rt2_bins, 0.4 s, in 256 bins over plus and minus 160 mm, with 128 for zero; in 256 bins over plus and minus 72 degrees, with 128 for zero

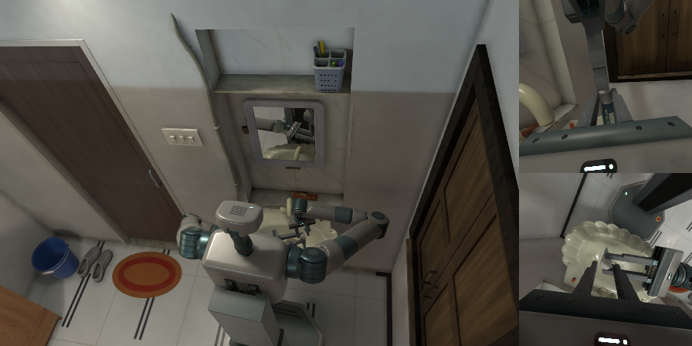R 390 -126 1028, -1 0 -100, -41 91 0, 39. L 385 -120 995, 39 -92 0, -92 -39 1, 29. Base. Camera -476 -379 2827, 54 25 -80, 24 -96 -14

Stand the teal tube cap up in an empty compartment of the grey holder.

0 172 94 139 128 128 153 176 128 134 133 128 128 128 206 128 128 128
